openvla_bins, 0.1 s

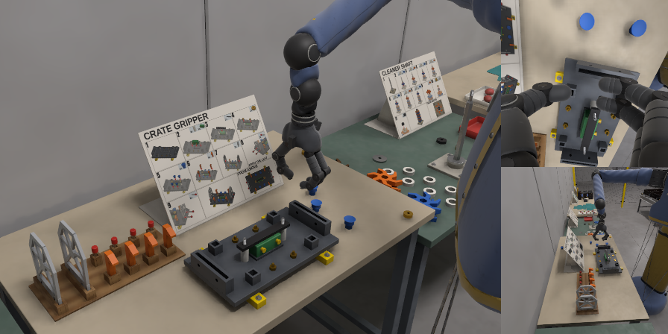R 129 39 1460, -3 86 51, 76 35 -55, 36, tips 0 -30 158, 15 28 160, -15 28 160. Base. Camera 919, 1 -86 -50

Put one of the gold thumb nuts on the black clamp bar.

134 119 148 129 129 128 60 128 128 128 128 128 128 128 128 128 128 128 128
